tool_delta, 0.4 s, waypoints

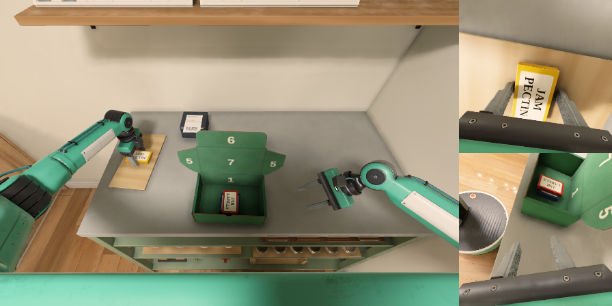R 244 606 296, -65 76 6, -32 -34 89, 50. L -400 722 553, 0 100 0, 10 0 99, 74. Base. Head 0 52. Camera 1593, 0 79 62, 100 0 0

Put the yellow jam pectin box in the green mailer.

R499500500500500500500 L500500492500500501481 B500500500
